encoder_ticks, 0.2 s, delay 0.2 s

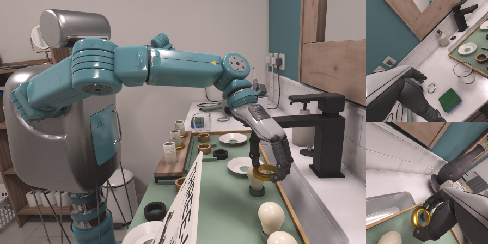R joints 120 31 -122 63 77 -80 95, 666 -369 119, 1 -1 -100, 46 -89 1, 51, tips 15 10 124, 24 76 125, 6 76 125. L joints 124 81 -82 129 -95 87 -132, 428 333 227, 0 0 -100, -100 0 0, 96, tips 15 12 123, 21 -106 124, 4 -106 125. Torso joints 253. Base. Camera 567 -836 368, -14 95 -28, 99 11 -9
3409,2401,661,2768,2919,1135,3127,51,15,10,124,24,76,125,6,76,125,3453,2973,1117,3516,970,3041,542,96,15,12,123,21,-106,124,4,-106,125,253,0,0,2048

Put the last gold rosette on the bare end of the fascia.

3499,2457,683,3052,2928,1008,3303,36,16,24,123,24,69,124,6,69,124,3452,2974,1116,3516,968,3040,542,96,15,12,123,21,-106,124,4,-106,125,253,0,0,2048
